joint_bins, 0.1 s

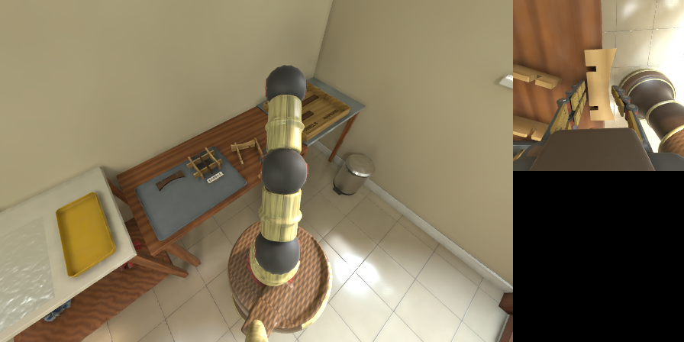R joints 59 39 17 104 4 18 44, 314 -462 25, 4 -2 -100, -95 30 -4, 56. Torso joints 234. Base. Camera 17 124 965, 32 -47 -82, -83 -56 0

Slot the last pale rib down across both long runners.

131 120 139 128 166 121 88 108 128 128 128 128
